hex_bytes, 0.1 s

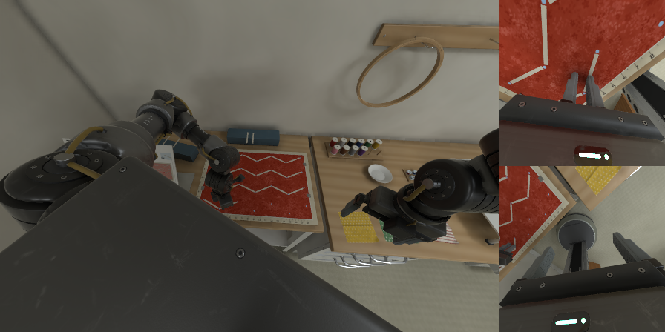R 293 412 106, 0 100 0, 85 0 -53, 110. L -104 695 276, -2 100 2, 38 2 -92, 16. Base. Head 32 56. Camera 1520, 0 83 56, 100 0 0

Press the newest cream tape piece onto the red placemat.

8008008008008008000007FE7FF7F57F483C802DA0800800800800800
